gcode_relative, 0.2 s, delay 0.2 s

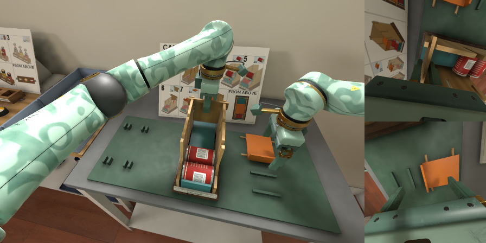R 490 -196 92, 0 0 -100, 100 1 0, 110. L 577 16 153, 1 1 -100, -100 0 -1, 17. Base. Camera 164 16 507, 67 14 -73, 20 -98 0

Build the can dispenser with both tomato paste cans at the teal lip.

T1 G91 G1 X0.9 Y0.0 Z-0.1 A0.0 B0.0 C0.0 S59.1
T2 G91 G1 X-0.2 Y0.8 Z32.2
